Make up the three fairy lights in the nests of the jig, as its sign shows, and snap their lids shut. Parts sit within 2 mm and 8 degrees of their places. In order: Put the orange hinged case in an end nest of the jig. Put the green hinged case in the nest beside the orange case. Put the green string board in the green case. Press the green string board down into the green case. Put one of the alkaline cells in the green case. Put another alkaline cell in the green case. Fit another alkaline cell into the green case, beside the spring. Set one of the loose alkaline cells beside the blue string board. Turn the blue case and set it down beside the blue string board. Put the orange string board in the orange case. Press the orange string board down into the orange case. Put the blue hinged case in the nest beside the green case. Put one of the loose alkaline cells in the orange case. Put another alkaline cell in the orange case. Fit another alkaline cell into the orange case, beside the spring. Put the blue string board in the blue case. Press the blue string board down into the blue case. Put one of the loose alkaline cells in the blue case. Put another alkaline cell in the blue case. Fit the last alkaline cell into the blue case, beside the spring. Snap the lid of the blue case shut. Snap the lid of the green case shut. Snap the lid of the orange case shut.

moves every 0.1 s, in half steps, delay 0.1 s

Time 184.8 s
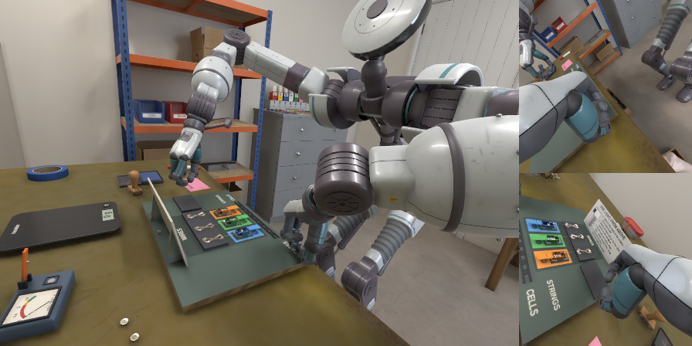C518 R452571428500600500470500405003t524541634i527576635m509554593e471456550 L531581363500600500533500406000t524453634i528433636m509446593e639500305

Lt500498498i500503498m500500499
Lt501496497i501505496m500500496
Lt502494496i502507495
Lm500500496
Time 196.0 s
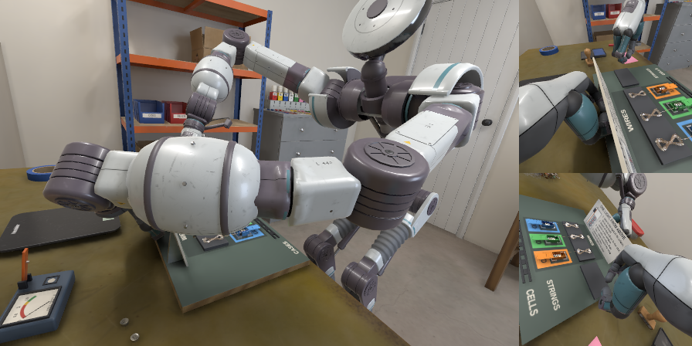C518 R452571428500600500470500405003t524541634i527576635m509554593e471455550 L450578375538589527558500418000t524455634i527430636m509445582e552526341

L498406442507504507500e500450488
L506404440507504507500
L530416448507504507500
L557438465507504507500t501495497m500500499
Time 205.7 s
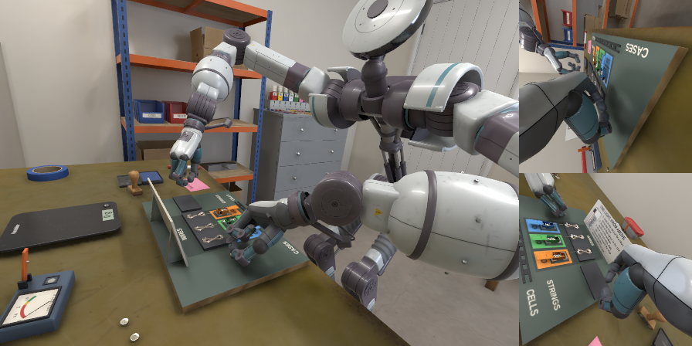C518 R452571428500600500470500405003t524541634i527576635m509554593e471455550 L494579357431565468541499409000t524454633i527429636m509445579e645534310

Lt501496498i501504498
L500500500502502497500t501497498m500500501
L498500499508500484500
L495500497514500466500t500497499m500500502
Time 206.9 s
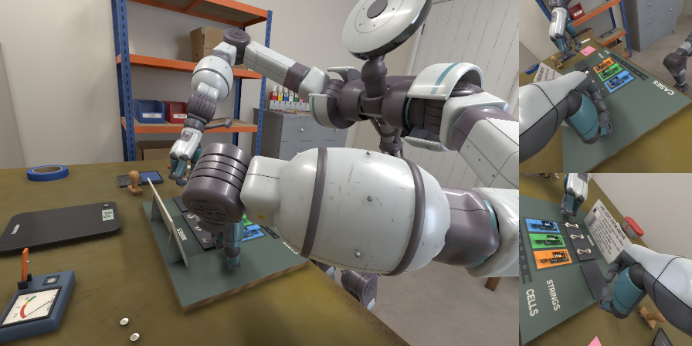C518 R452571428500600500470500405003t524541634i527576635m509554593e471455550 L494581357531594514541501409000t524454634i527430636m509445579e591530317

L490512496531500423500e375524569
L494510499523502444500e411522558
L497508498512502465500
L492510498507502476500
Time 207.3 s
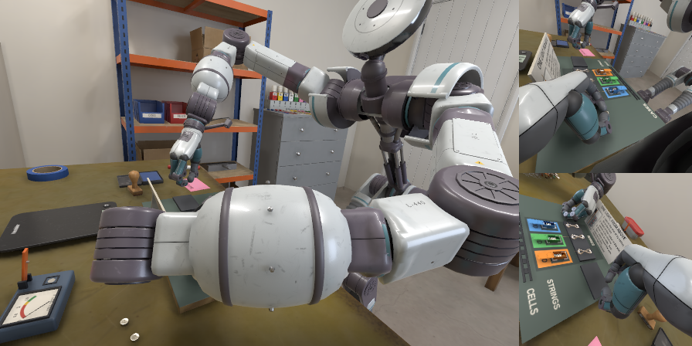C518 R453570428500600500470500405003t524541634i527576635m509554593e471455550 L495581358566568531541502409000t524454634i527430636m509445579e575534326

hold
L492508498
hold
hold
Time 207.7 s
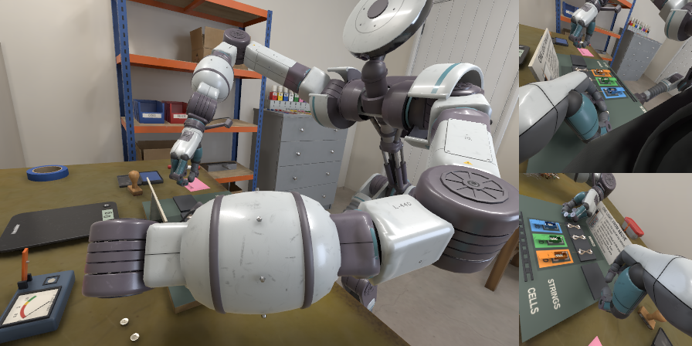C518 R452571428500600500470500405003t524541634i527576635m509554593e471455550 L495582358569566532541501409000t524454634i527430636m509445579e573534327

hold
hold
hold
hold
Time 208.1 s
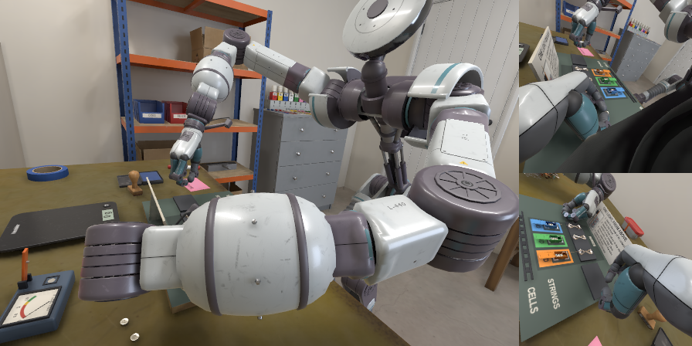C518 R452571428500600500470500405003t524541634i527576635m509554593e471455550 L494582358570564532541501409000t524454634i527430636m509445579e572534328

hold
L497490501500500496500
L497478501498500499500
L500474500492502516500t501494497i501506497
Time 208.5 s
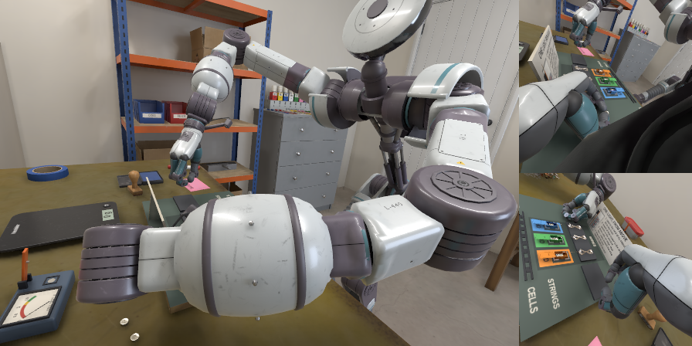C518 R452571428500600500470500405003t524541634i527576635m509554593e471455550 L494581358571563532541500409000t524454634i527430636m509445579e572534328

L503480502484502537500t501496498i501504498
L506484501474500561500t500496498m500500501e592470442
L509488501467500581500e625472434
L511490502465500591500t501495497i501505497e645480436
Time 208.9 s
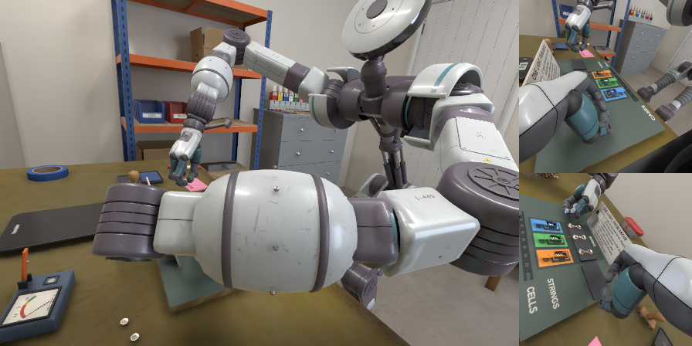C518 R452571428500600500470500405003t524541634i527576635m509554593e471455550 L493578358548585521540500408000t524454634i527430636m509445579e588529318

L512492503464502593500t501494497m500500499e654494449
L511496505464502593500t501493497i501506497e658502461
L511498505464502593500t501493496i501507496e659510474
L513502506464502593500e655512485
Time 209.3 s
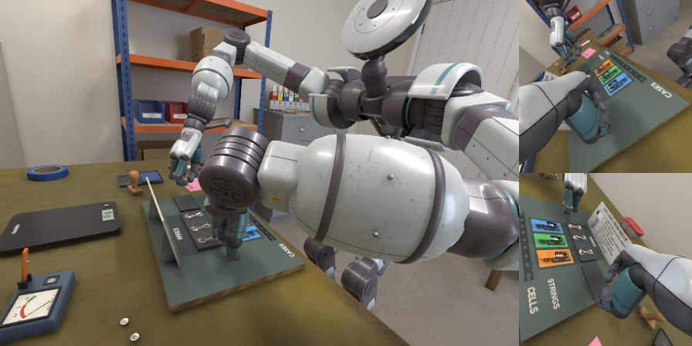C518 R452571428500600500470500405003t524541634i527576635m509554593e471455550 L493577357487599495538500408000t524454634i527430636m509445579e618528309

L513504506463502590500e646516496
L511508505468502579500e622520504
L509510505477502561500e589520508
L505518503487502537500e551516508
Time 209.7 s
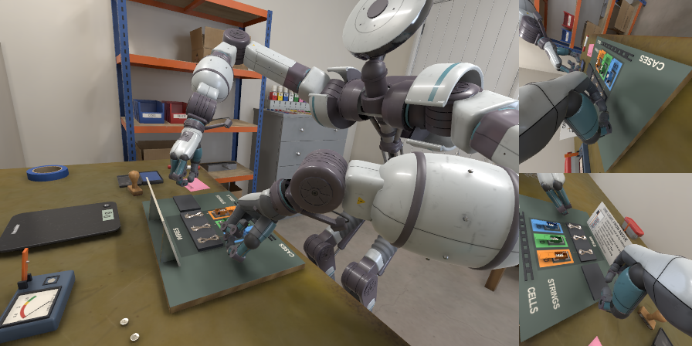C518 R452571428500600500470500405003t524541634i527576635m509554593e471455550 L492577357437573474537499407000t524454633i527430636m509445579e641531309

L502522501494500517500
L498516499499500506500t501494497i501506497m500499500
L500508500t501496498i501504498
Lm500500501
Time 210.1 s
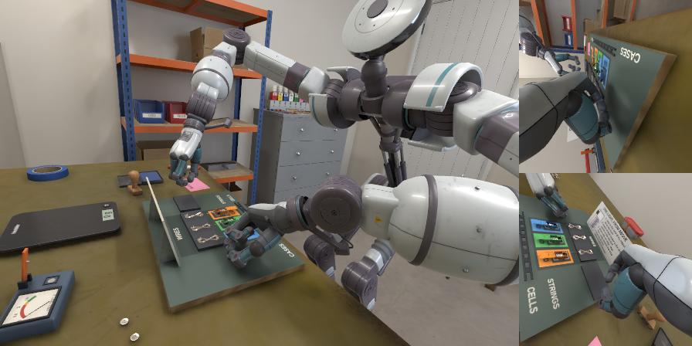C518 R452571428500600500470500405003t524541634i527576635m509554593e471455550 L492580357429564471537499407000t524454633i527430636m509444578e644533310

Lm500501502
Li500503498
L500502500m500500502
L500506500
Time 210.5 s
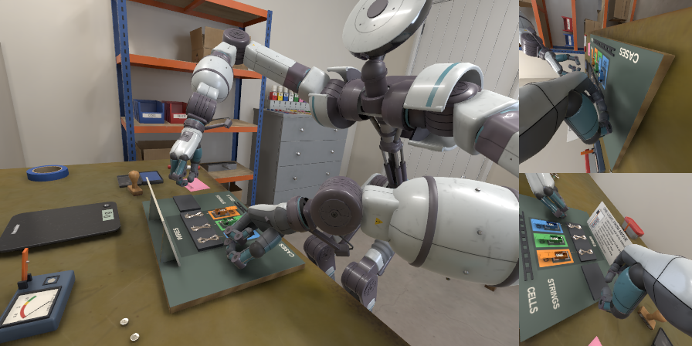C518 R452571428500600500470500405003t524541634i527576635m509554593e471455550 L492580357429564471537500407000t525454633i527430635m509445580e644533310

Lt500497499
Li501504498
Li501505498m500500499
Lt501495498
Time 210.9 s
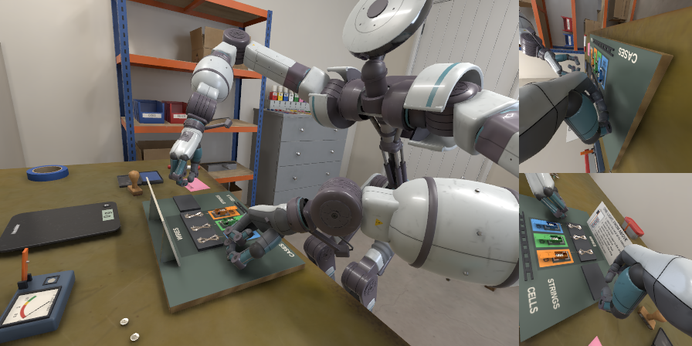C518 R452571428500600500470500405003t524541634i527576635m509554593e471455550 L493580357429564471537500407000t524454633i527429635m509445581e644533310

Li501506497m500500498
Lt501494497
Lt501493497i501507496
hold
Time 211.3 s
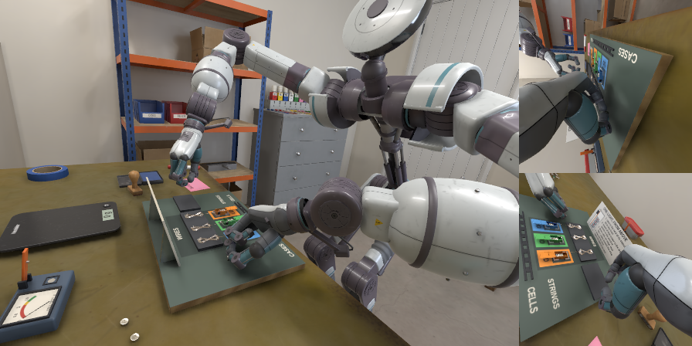C518 R452571428500600500470500405003t524541634i527576635m509554593e471455550 L493580357429564471537500407000t524454633i527430636m509445579e644533310

L498500499t501495497i501505497
Lt500498499i500502499
Lt500501500i500499500
hold
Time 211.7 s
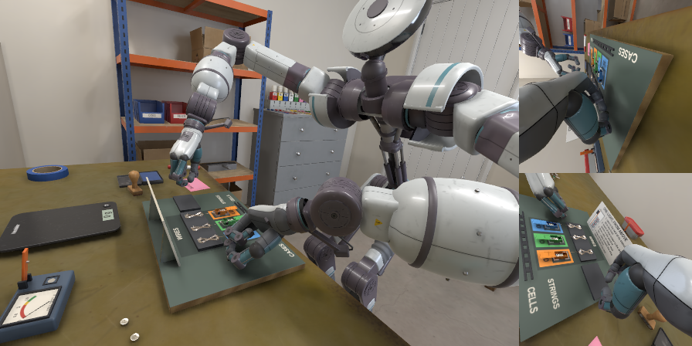C518 R452571428500600500470500405003t524541634i527576635m509554593e471455550 L492580357429564471537500407000t524454633i527430636m509445579e644533310

Lt500502500i500498500
Lt500503500i499497500m500501504
Lt500504500i499496500m500501508
Lm500502509
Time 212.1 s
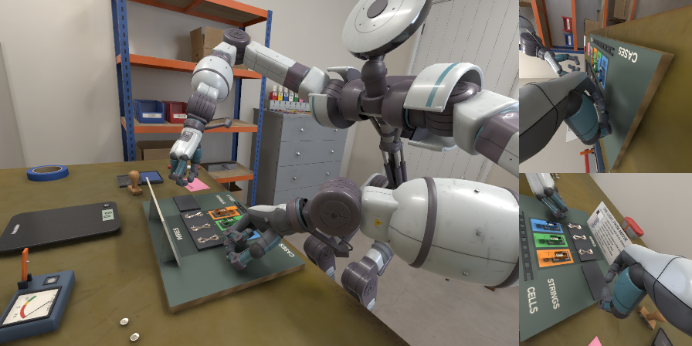C518 R452571428500600500470500405003t524541634i527576635m509554593e471455550 L492580357429564471537500407000t524456633i527427636m509445581e644533310

Lm499500508
Lm499500506
hold
hold
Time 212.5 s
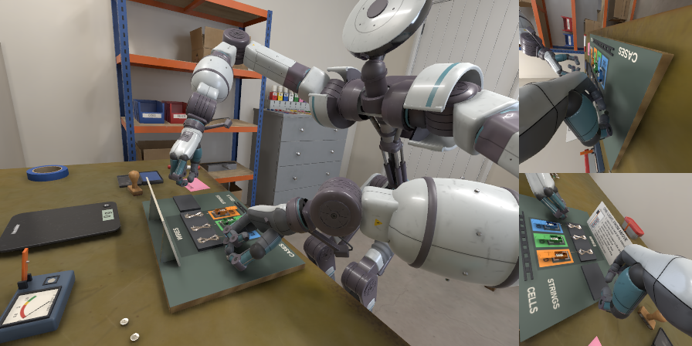C518 R452571428500600500470500405003t524541634i527576635m509554593e471455550 L492580357429564471537500407003t524459633i526425636m508446591e644533310

L500484500
L500468500504496498500
L499464497518486494500
L499472497533474492500
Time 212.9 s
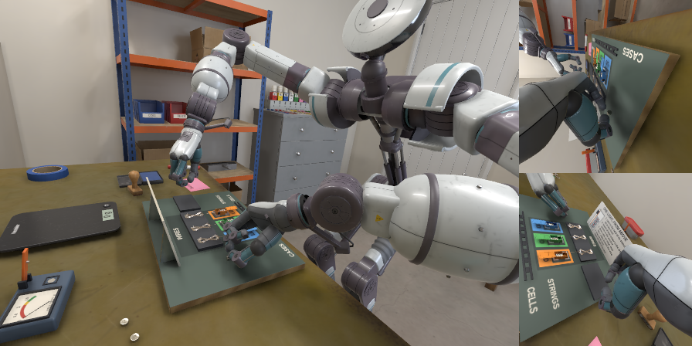C518 R452571428500600500470500405003t524541634i527576635m509554593e471455550 L492576357430565471539501408003t524459633i526424636m508446592e644532310

L498484496548458487500
L496490495557448483500
L496494495556442481500
L497494493552438480500
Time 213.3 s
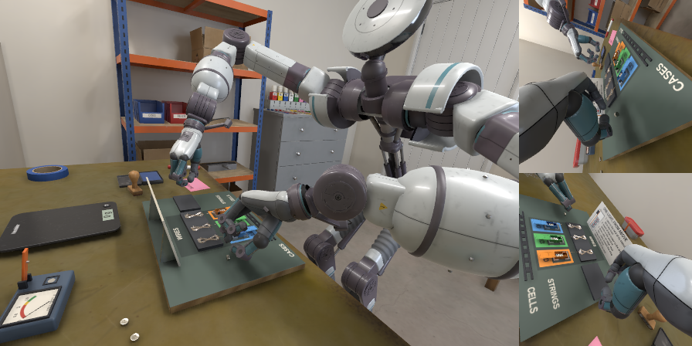C518 R452571428500600500470500405003t524541634i527576635m509554593e471455550 L493574356445580478565525428003t524459633i526424636m508446592e644537312

L499494494546434479500
L497494493543430475500e471544513
L496494495540424473500
L496494495538420469500
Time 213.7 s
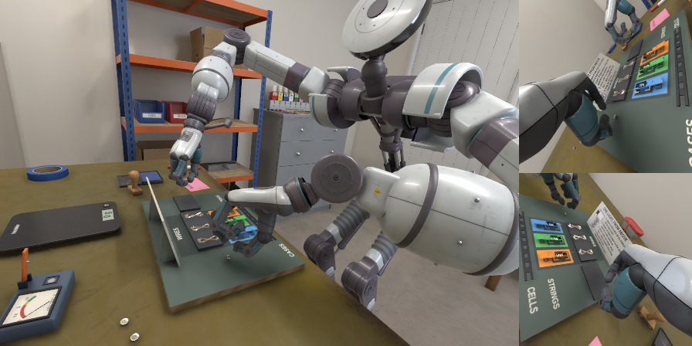C518 R452571428500600500470500405003t524541634i527576635m509554593e471455550 L493573355468594487593528476003t524459633i526424636m508446592e638546315

L498494496532420468500
L496494495523424467500e404522514
L497502498515438472500
L498514499507460481500
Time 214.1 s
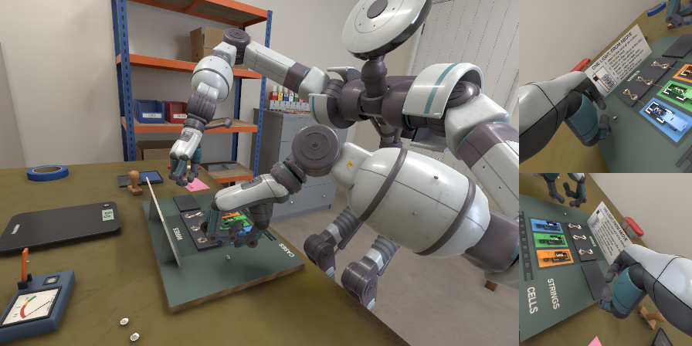C518 R452571428500600500470500405003t524541634i527576635m509554593e471455550 L494573354493600498594507532003t524459633i526424636m508446592e622552318

L502522501502480489500
L502516501499494494500
hold
hold
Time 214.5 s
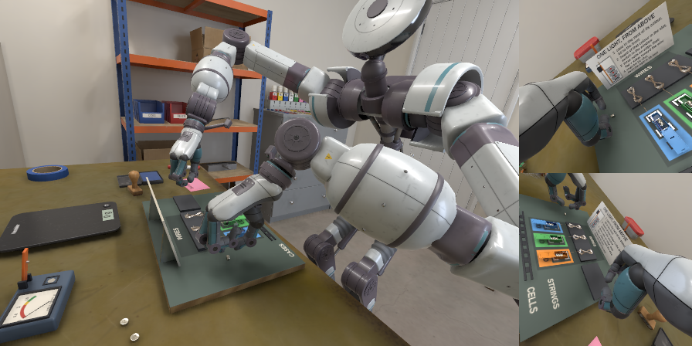C518 R452571428500600500470500405003t524541634i527576635m509554593e471455550 L494576354500600500589500545003t524459633i526424636m508446592e619553319

hold
hold
L496512507500496500500
L494524513500492500500
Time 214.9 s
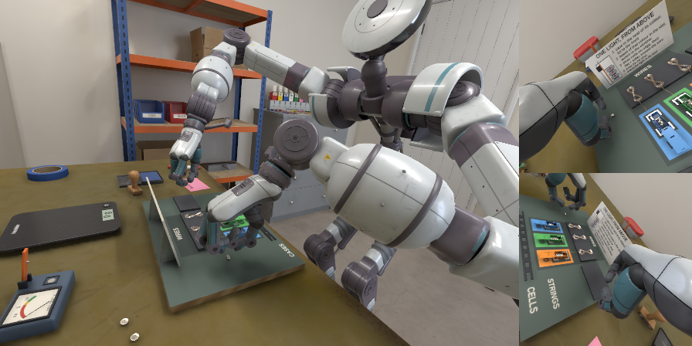C518 R452571428500600500470500405003t524541634i527576635m509554593e471455550 L494576354500600499590500545003t524459633i526424636m508446592e618554319

L494528513
L497522505500496500500
L499514502
hold
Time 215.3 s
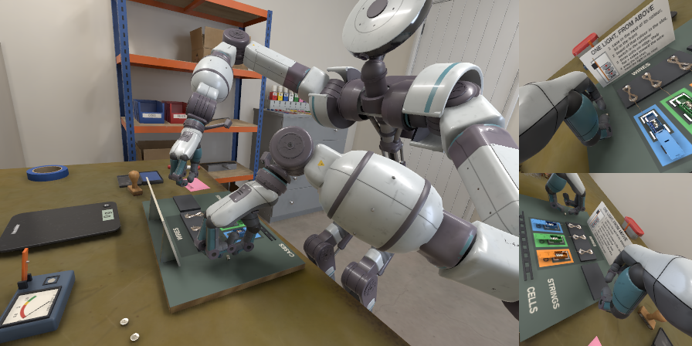C518 R452571428500600500470500405003t524541634i527576635m509554593e471455550 L493581356500600500588500548003t524459633i526424636m508446592e617557321

hold
Lt500498500i500502500
Lt501495500i501505500
Li501505500
Lt501496500i501506500
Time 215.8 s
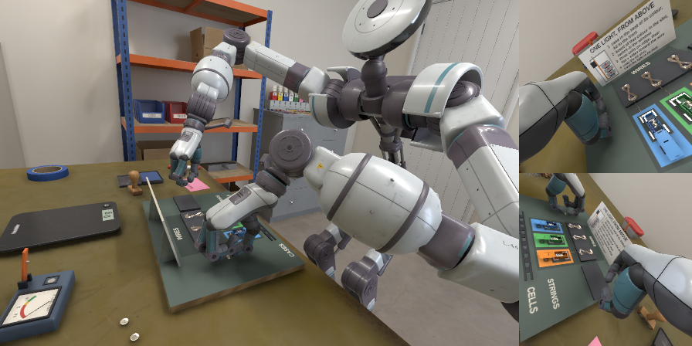C518 R452571428500600500470500405003t524541634i527576635m509554593e471455550 L493581357500600500588500548000t524456633i527427636m508446592e617557321

Lt500497500i501505500
Lt499497500i500505500
Lt499496500
Lt500500499i500501499
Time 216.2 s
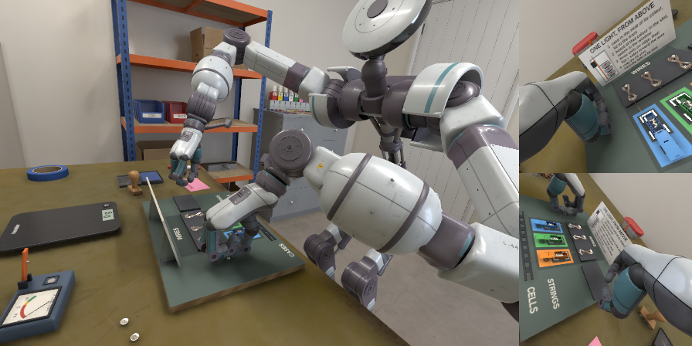C518 R452571428500600500470500405003t524541634i527576635m509554593e471455550 L493581356500600500588500548000t524453634i528433636m508446592e617557321

Lt501498498i501504497m500500499
Lt501495497i501506496m501500496
Lt501493497i501507496
L500498500m500500496
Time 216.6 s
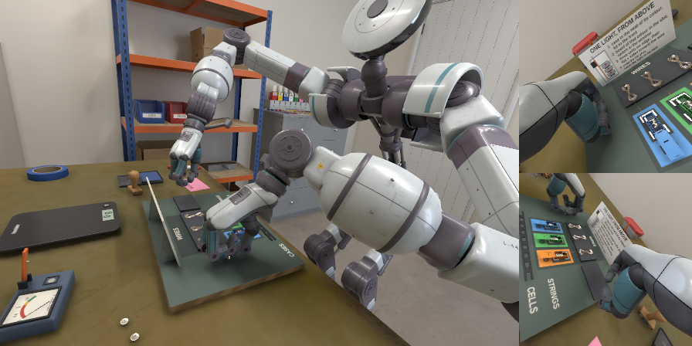C518 R452571428500600500470500405003t524541634i527576635m509554593e471455550 L493581356500600500588500548000t524453633i527433636m509446590e617557321

L502486501500504500500m500500496
L501472503500512500500m500500496
L501472510501534498500m500500496
L501482517502558497500e520468479
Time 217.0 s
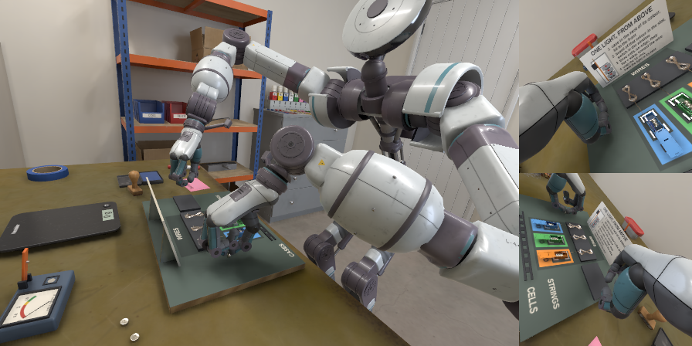C518 R452571428500600500470500405003t524541634i527576635m509554593e471455550 L493578357500600499590500543000t524453633i527433636m509446585e618554320

L504492521504578498500m500500496e528464477
L504496524506590499500
L504498528507596497500
L504496528508598498500m500499498
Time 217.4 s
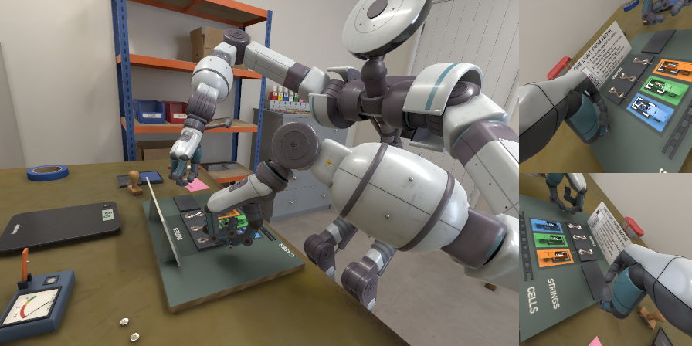C518 R452571428500600500470500405003t524541634i527576635m509554593e471455550 L494576362503600500599497489000t524453633i527433636m509446581e621548316

L503496530510600499500
L503498530510600499500
L503498530509598496500
L504498531509598496500
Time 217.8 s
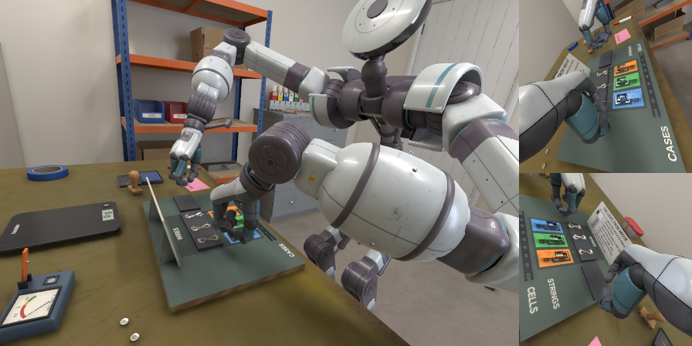C518 R452571428500600500470500405003t524541634i527576635m509554593e471455550 L495575368504600502569498428000t524453633i527433636m509445579e611547317

L505496534511600497500
L505498534511600497500
L505496534510598499500e396494535
L507498535510598499500e401472528
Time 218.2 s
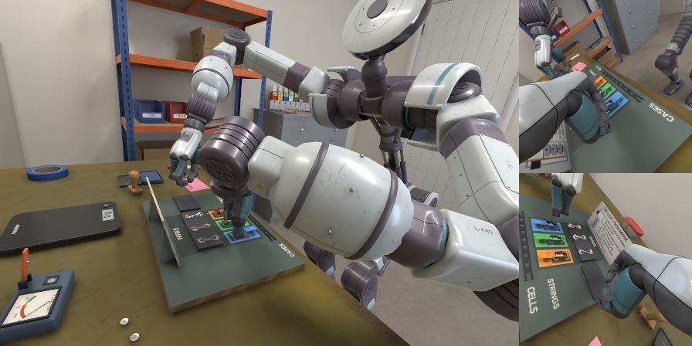C518 R452571428500600500470500405003t524541634i527576635m509554593e471455550 L496575374507600504508504400000t524453633i527433636m509445579e592548323

L507496535510600499500e403434516
L507496535511598497500e408406509
L507496530510590499500e418400508
L507502523510578499500e430412511
